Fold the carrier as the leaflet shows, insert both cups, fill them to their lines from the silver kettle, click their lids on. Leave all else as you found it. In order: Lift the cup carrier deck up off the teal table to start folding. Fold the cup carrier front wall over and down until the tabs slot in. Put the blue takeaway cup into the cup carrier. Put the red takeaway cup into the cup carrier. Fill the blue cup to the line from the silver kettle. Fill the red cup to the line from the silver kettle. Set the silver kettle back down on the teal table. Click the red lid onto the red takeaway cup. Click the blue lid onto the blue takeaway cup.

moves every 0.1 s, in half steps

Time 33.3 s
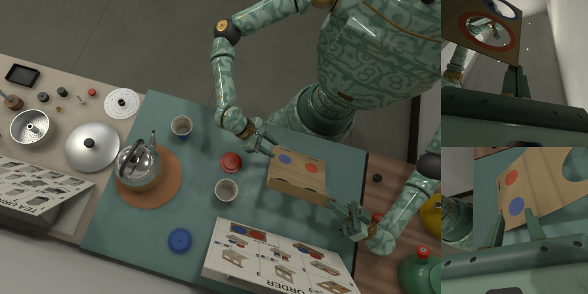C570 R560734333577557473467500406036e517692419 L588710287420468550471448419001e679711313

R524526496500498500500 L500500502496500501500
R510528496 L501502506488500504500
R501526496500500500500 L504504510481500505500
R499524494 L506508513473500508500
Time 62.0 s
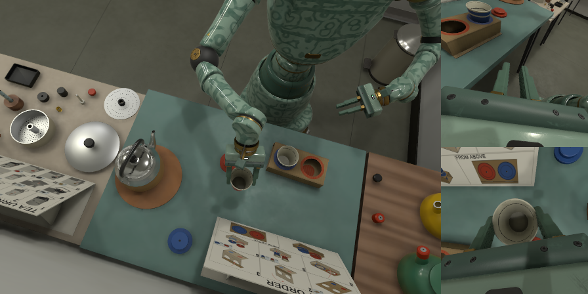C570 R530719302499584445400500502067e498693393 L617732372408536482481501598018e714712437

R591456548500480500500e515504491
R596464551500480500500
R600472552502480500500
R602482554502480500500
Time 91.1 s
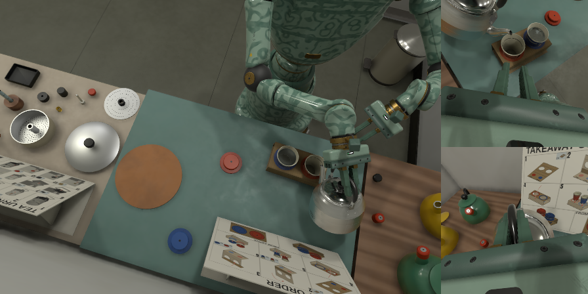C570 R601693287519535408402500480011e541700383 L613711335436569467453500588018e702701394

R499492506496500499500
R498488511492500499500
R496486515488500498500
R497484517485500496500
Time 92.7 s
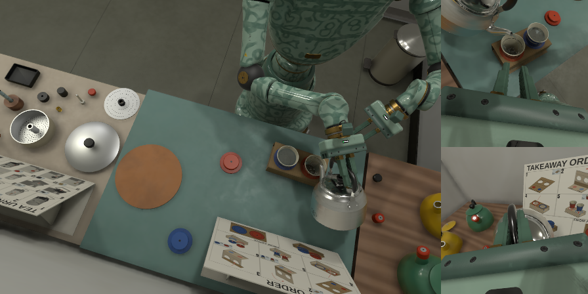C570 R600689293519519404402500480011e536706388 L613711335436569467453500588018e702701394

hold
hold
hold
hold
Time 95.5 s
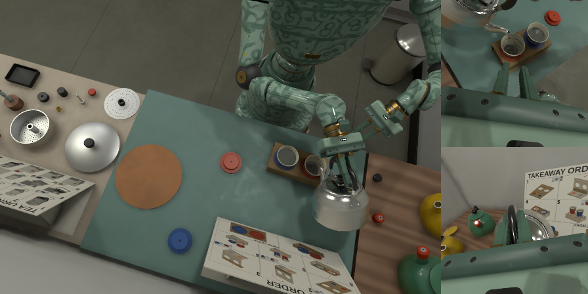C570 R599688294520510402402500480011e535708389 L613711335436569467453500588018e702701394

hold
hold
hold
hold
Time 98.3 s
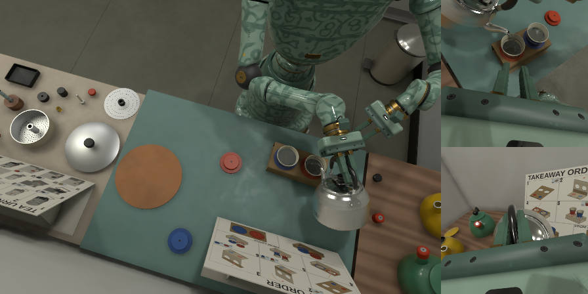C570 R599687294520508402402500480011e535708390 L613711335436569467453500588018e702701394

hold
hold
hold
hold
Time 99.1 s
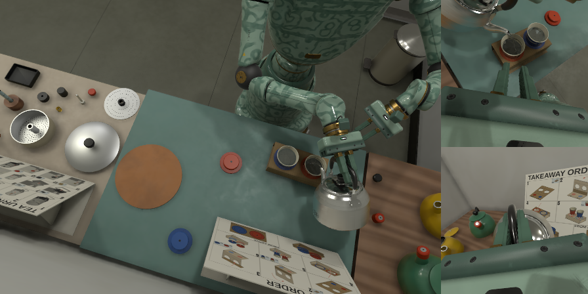C570 R599687294520508402402500480011e535708390 L613711335436569467453500588018e702701394

hold
hold
hold
hold
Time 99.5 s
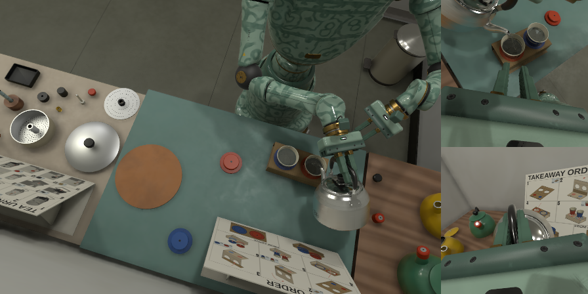C570 R599687294520508402402500480011e535708390 L613711335436569467453500588018e702701394

hold
R502500498502500502500
R502504489509500503500
R504508477515500504500
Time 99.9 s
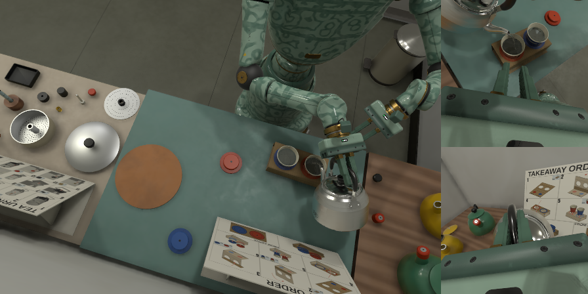C570 R600689292520514403402500480011e535707389 L613711335436569467453500588018e702701394

R505510471519500505500
R506508477517500503500
R504504485512500502500
R501500494
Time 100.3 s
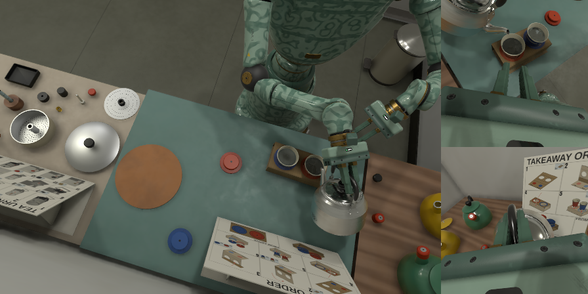C570 R601691287519527405402500480011e539702384 L613711335436569467453500588018e702701394

hold
hold
hold
hold
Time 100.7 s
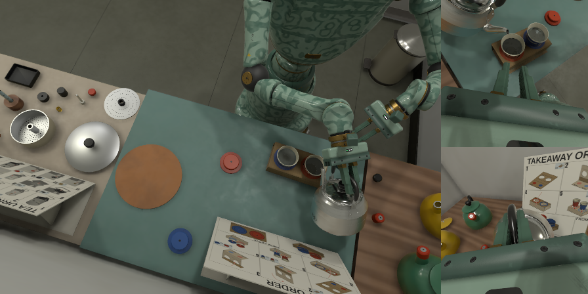C570 R601691287519526405402500480011e539702384 L613711335436569467453500588018e702701394

R498496502500500500500
hold
R500496502
hold
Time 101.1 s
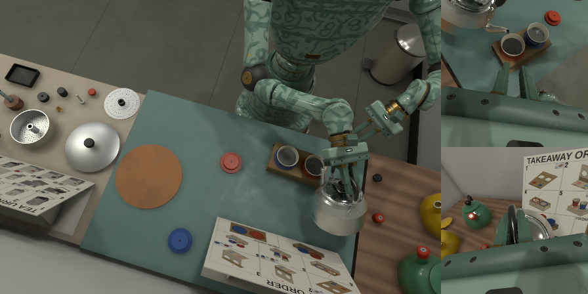C570 R601691287519527406402500480011e539701384 L613711335436569467453500588018e702701394

hold
hold
hold
hold
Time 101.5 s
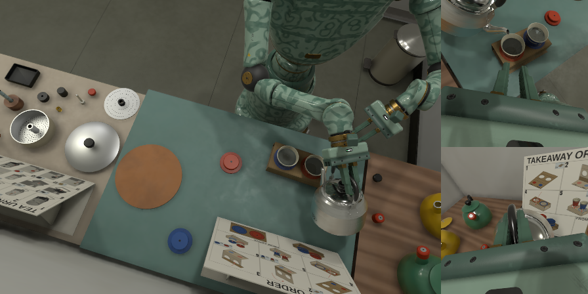C570 R601691287519527406402500480011e539701384 L613711335436569467453500588018e702701394

hold
hold
hold
hold
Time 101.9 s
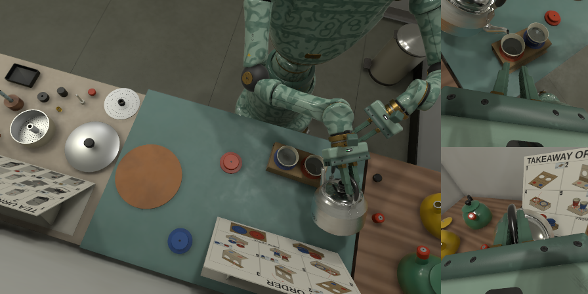C570 R601691287519527406402500480011e539701384 L613711335436569467453500588018e702701394

hold
hold
hold
hold
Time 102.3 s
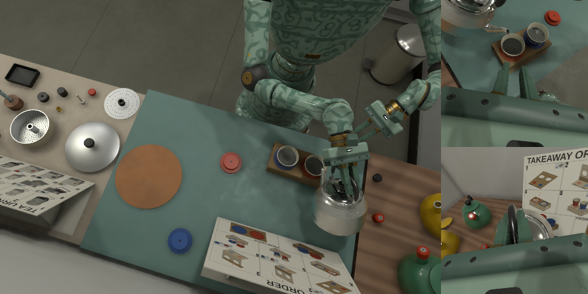C570 R601691287519527406402500480011e539701384 L613711335436569467453500588018e702701394

R484492503500502500500
R464488506502504500500
R433486509506508501500
R409484511508510501500
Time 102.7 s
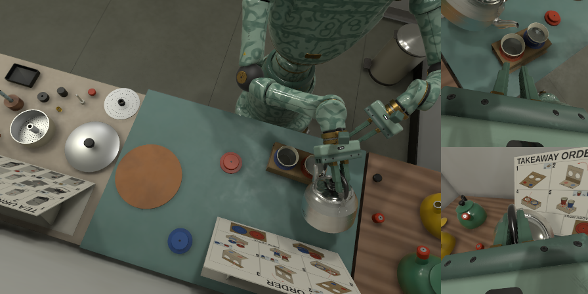C570 R591689289515531406401500484011e535702384 L613711335436569467453500588018e702701394

R392488512509512503500
R387494513509512503500e444508517
R383498513510514500500
R383498513510514500500
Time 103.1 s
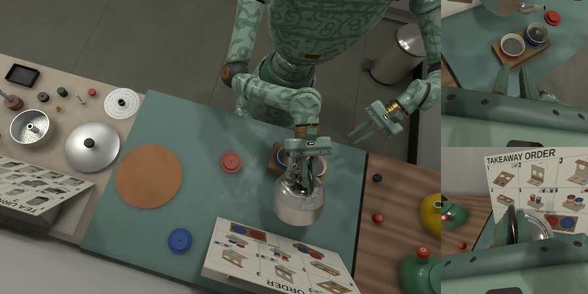C570 R567689292507540409400501493011e523703388 L613711335436569467453500588018e702701394

R383500513510514500500
R383502513510514500500
R383504513510514500500e445496523
R385506513511514502500e447496523
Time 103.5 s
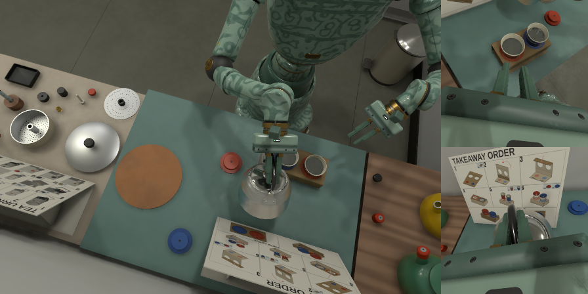C570 R543690294498548412400501502011e510702393 L613711335436569467453500588018e702701394

R385506515512512500500e445490525
R383508515512512500500e446486527
R383506515510514500500e450484527
R387508515512514500500e451484524
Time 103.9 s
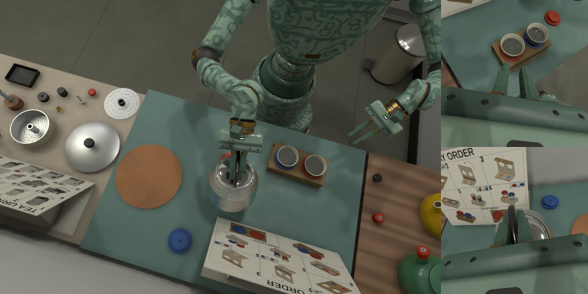C570 R518692297491556417401500511011e498700399 L613711335436569467453500588018e702701394

R389508514512514498500e455482524
R387510515512514498500e458480525
R387510517512512498500e461478523
R388510518512512498500e465478520
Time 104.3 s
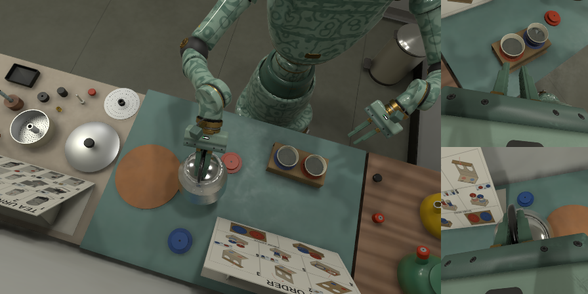C570 R497695300485562423402501520011e489696404 L613711335436569467453500588018e702701394

R389512516512514498500
R389512516512514498500
R389512516512512498500
R389514518512512498500
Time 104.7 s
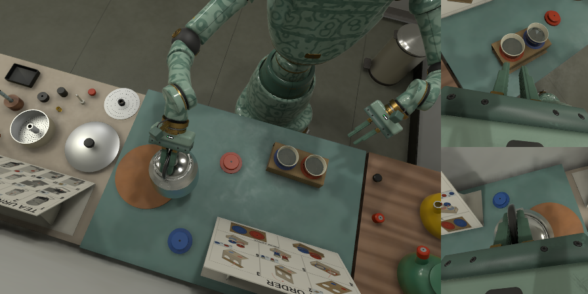C570 R470699304479570432404501529011e483691407 L613711335436569467453500588018e702701394

R391518518512514498500
R393520518513514496500
R397526515513512496500
R405532516512512496500
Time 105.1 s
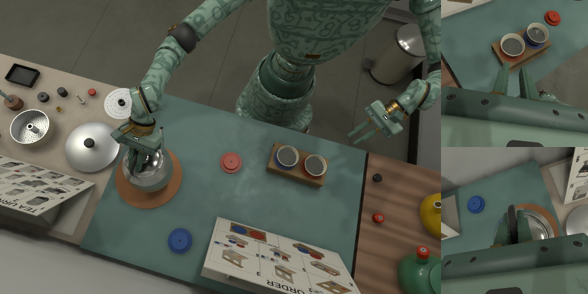C570 R447705307476576440408500538011e480685407 L613711335436569467453500588018e702701394

R431540513508510497500
R457542509506506497500
R481536505
R496528503
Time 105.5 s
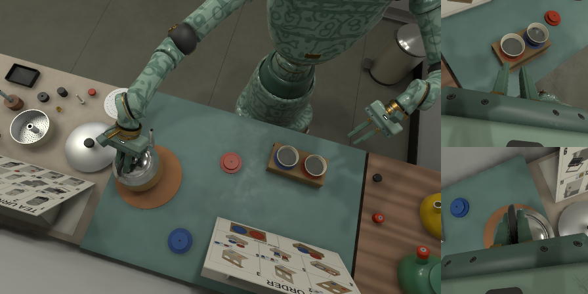C570 R438714308475578443409501542011e481683405 L613711335436569467453500588018e702701394

R504522501
R504516501502500500500
R502508502
R502504502
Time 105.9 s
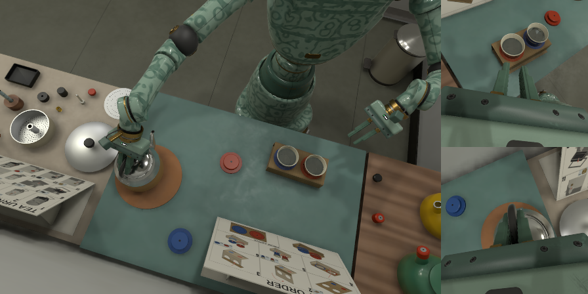C570 R438717308475579444409500542011e481684405 L613711335436569467453500588018e702701394

R502502502
hold
hold
R500496502
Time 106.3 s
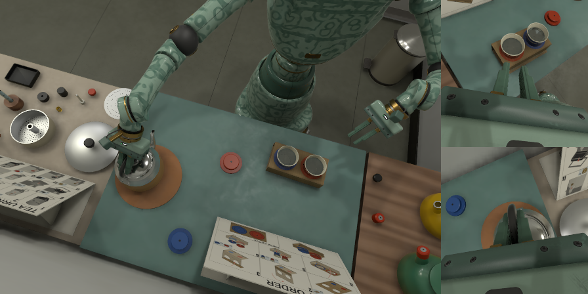C570 R438717308475579444409500542011e481685405 L613711335436569467453500588018e702701394

hold
hold
hold
hold
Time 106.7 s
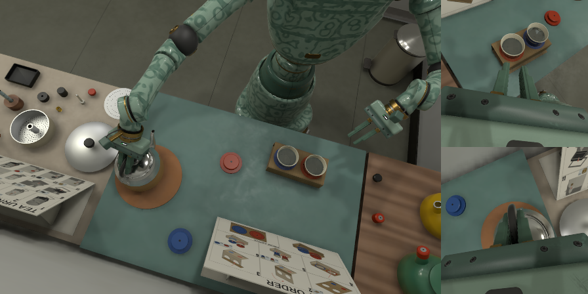C570 R438717308475579444409500542011e481685405 L613711335436569467453500588018e702701394

hold
hold
hold
R500496502500500500538
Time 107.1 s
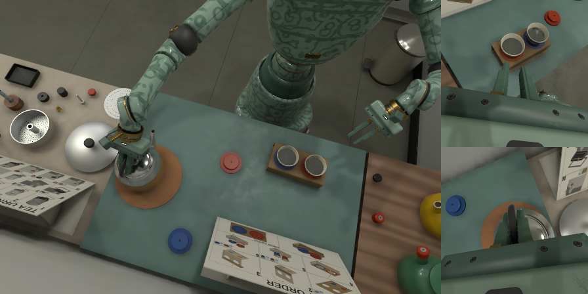C570 R438717308475579444409500542011e481685405 L613711335436569467453500588018e702701394

R500498502
hold
hold
hold
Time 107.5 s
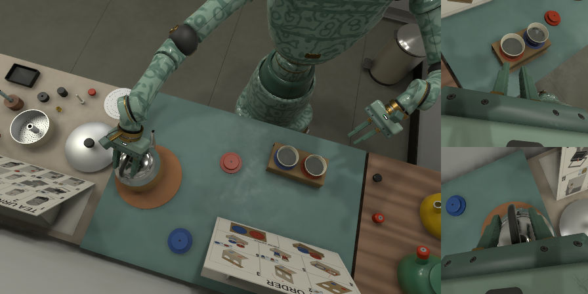C570 R438717308475579444409500542049e481685405 L613711335436569467453500588018e702701394

R503494504
R505488507
R507470515
R510450525
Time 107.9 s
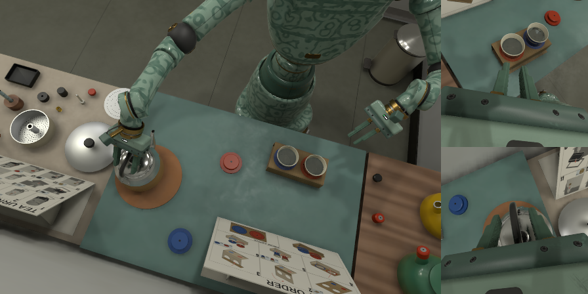C570 R439714310475579444409500542049e480685407 L613711335436569467453500588018e702701394

R519436529498498502500
R531428527495496505524
R550434522493490509500
R572448519490486512500
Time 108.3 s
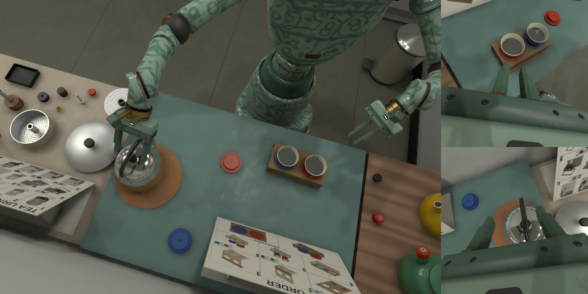C570 R448699316473575439407497537073e475684415 L613711335436569467453500588018e702701394

R590470516487482510500
R600488516489482508500e494518535
R604504515495484505500e500522524
R608518517496484503500e505522517
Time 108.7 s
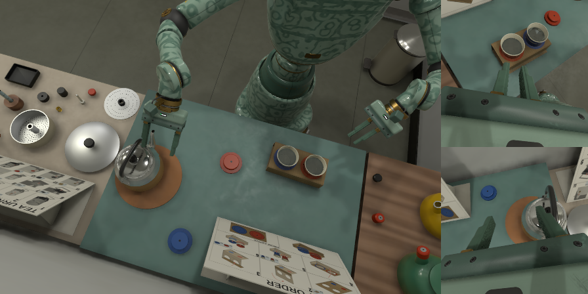C570 R469698319477569432404494527073e473687422 L613711335436569467453500588018e702701394

R606528517498484500500e508524513
R602534518502486498500e511526506
R602540518503488495500e516530497
R600544516505490495500e521532494
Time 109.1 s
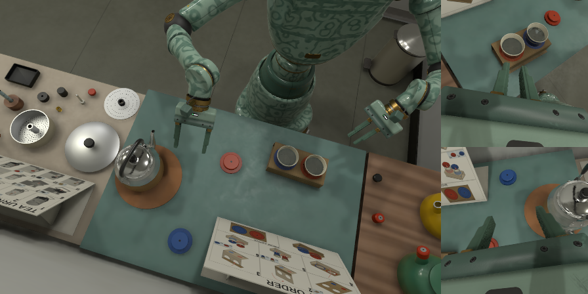C570 R491705322484570430402495517073e476692424 L613711335436569467453500588018e702701394

R596550519507492495500e527534490
R592556519511492492500e528534487
R588564518513494492500e532536485
R584568517515496493500e538536482
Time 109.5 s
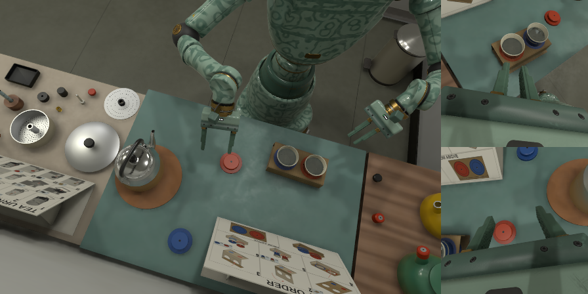C570 R510718326491576435401499513073e482700422 L613711335436569467453500588018e702701394

R576572518519498493500e539536481
R564576518523500494500e541532479
R547568515522502496500
R528548510514502498500
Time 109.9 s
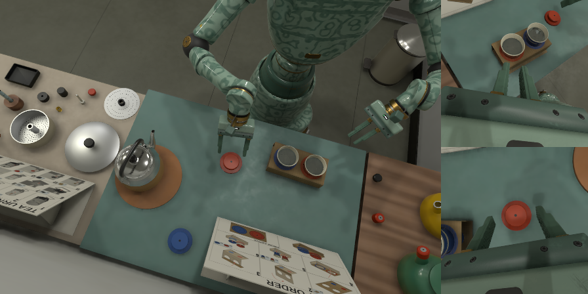C570 R523733329493585447401500513073e490707417 L613711335436569467453500588018e702701394

R513526506508502499500
hold
hold
R500498500
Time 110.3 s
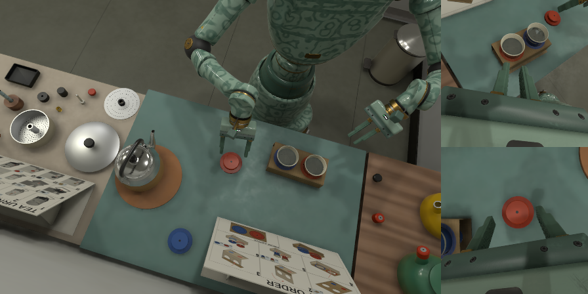C570 R524735329493586449401500514073e491708417 L613711335436569467453500588018e702701394

hold
hold
R500500498
hold
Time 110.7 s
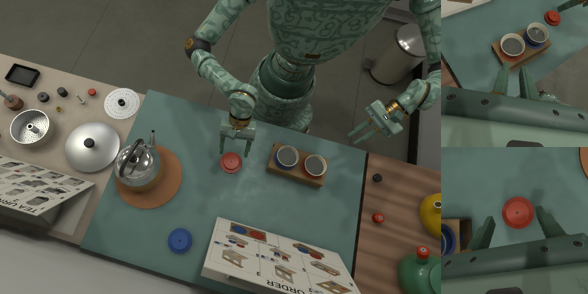C570 R524735329493586449401500514073e492708417 L613711335436569467453500588018e702701394

hold
hold
R500508498
R497520496
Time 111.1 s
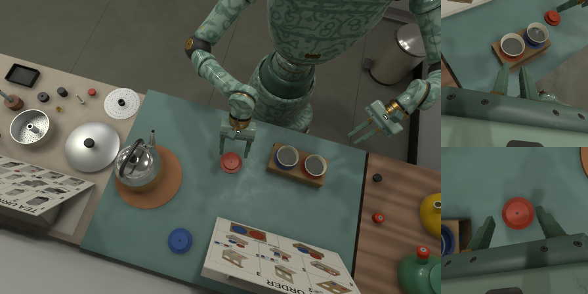C570 R524736328493586449401500514073e492708416 L613711335436569467453500588018e702701394

R497538492
R498548488
R498550488
R498542490
